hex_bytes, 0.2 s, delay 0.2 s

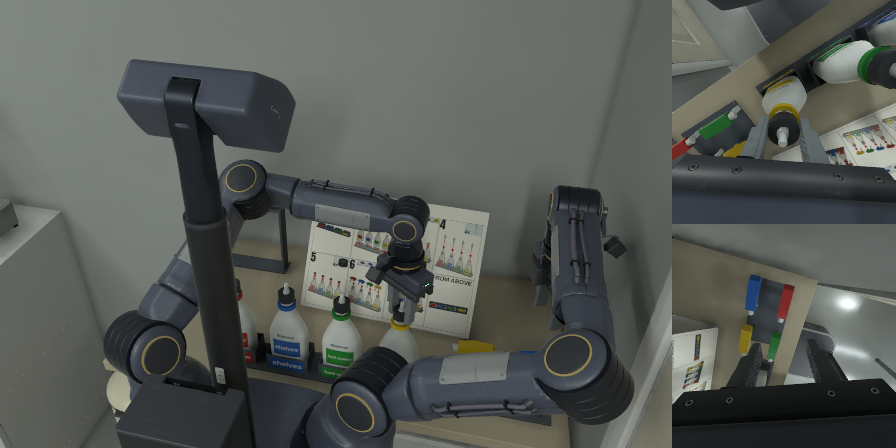R 377 752 807, 0 100 0, 10 0 -100, 52. L 126 834 895, 0 100 -1, -64 0 77, 34. Base. Camera 1891, 0 57 82, 100 1 0

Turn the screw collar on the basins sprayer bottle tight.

80080080080080080086A7FF8008007FE8158DAFEA800800800
